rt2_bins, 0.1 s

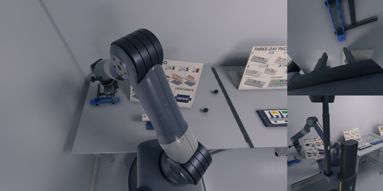R 435 308 125, 0 -11 -99, 100 7 0, 54. Base. Head -2 56. Camera 12 152 744, 56 -2 -83, -3 -100 0

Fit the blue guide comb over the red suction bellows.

0 135 143 123 133 128 129 130 128 128 128 128 128
